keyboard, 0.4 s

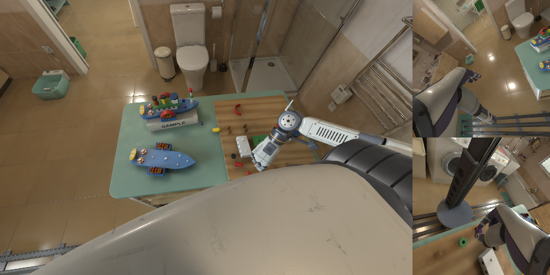R 227 625 226, 1 100 0, -67 1 -74, 1, tips 15 35 124, 16 60 126, 7 44 64, -10 41 57, -22 41 52. L -578 177 1, 0 100 0, 39 0 -92, 96, tips 15 12 123, 21 -106 124, 4 -106 125, -13 -107 122, -28 -104 102. Base. Head -23 60. Camera 708, 0 87 50, 100 0 0

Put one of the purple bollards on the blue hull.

R> a96 r3 w5 e7 x1 thumb 1 0 -1 ring -1 2 -2
